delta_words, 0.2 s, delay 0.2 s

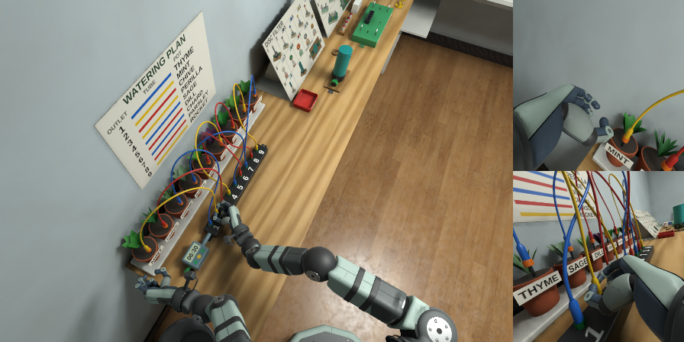R -159 1097 440, -89 32 33, 27 -21 94, 1, tips 18 29 90, 15 47 91, 6 37 53, -9 36 47. L -309 945 190, -47 37 80, 88 11 47, 11, tips 14 -23 90, 14 -56 92, 5 -37 62, -8 -34 55. Base. Camera 1151, -1 88 48, 100 1 0

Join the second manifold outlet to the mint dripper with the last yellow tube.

R down 12 near 2 tipaway 2 tipright 1 close 1t499520488i505480484m500500500r500500500 L right 0 open 1t500501500i500500500m500500500r500500500 B500500500
